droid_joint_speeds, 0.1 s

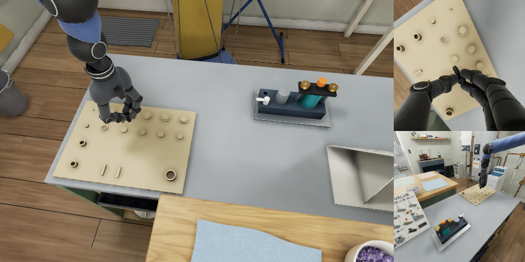R joints 106 55 -117 94 -76 8 4, 785 -479 121, 1 0 -100, -55 83 -1, 3, tips 0 -14 175, 15 11 177, -15 14 177. Torso joints 673. Base. Camera 1215 -357 704, -47 11 -88, 26 96 -2

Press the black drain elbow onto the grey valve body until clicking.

[0.19, -0.29, -0.24, 0.23, 0.19, 0.11, 0.48, 1.00, 0.000, 0.000, 0.000, 0.000, 0.000, 0.000, 0.000, 0.000, 0.000, -0.003, 0.000, 0.000, 0.00]
